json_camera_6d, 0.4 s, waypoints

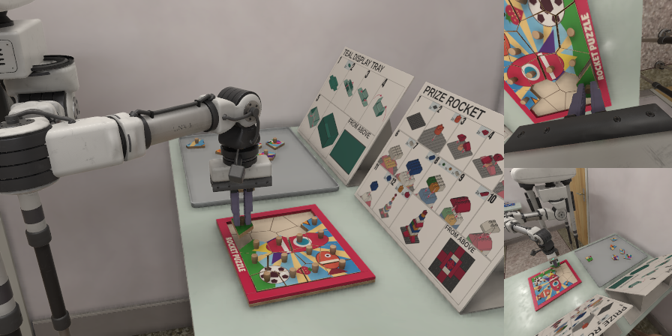R -19 98 931, 2 92 40, -98 10 -17, 11. Base. Camera 526, -2 -91 -41
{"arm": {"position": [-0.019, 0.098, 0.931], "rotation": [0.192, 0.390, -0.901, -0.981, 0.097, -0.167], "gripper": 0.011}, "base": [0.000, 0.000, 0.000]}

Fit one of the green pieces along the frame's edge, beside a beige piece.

{"arm": {"position": [-0.020, 0.114, 0.936], "rotation": [0.200, 0.389, -0.899, -0.980, 0.100, -0.174], "gripper": 0.000}, "base": [0.000, 0.000, 0.000]}
